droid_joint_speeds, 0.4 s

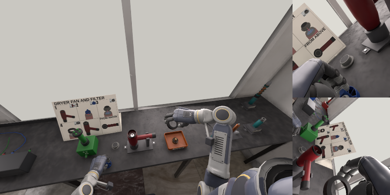R joints 41 14 -15 113 59 -101 -69, 427 -201 302, 33 16 -93, 38 88 28, 52, tips 16 15 124, 24 82 126, 6 81 125, -10 43 56, -22 42 51. L joints -8 -26 10 91 46 -17 -48, 373 197 33, 27 -5 -96, -94 17 -28, 5, tips 15 -36 124, 24 -56 125, 6 -57 125, -10 -40 62, -21 -40 56. Torso joints 707. Base. Camera 113 -12 813, 71 -10 -69, -14 -99 0

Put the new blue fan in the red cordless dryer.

[0.00, 0.00, 0.00, 0.00, 0.00, 0.00, 0.00, 0.61, 0.000, 0.000, 0.000, 0.000, 0.000, 0.000, 0.000, 0.000, 0.000, 0.000, 0.000, 0.000, 0.000, 0.000, 0.000, 0.03, -0.01, -0.01, 0.03, -0.03, -0.03, 0.02, 1.00, 0.000, 0.000, 0.000, 0.000, 0.000, 0.000, 0.000, 0.000, 0.000, 0.000, -0.002, -0.008, -0.001, -0.001, -0.006, 0.000, 0.000, 0.000, 0.000]
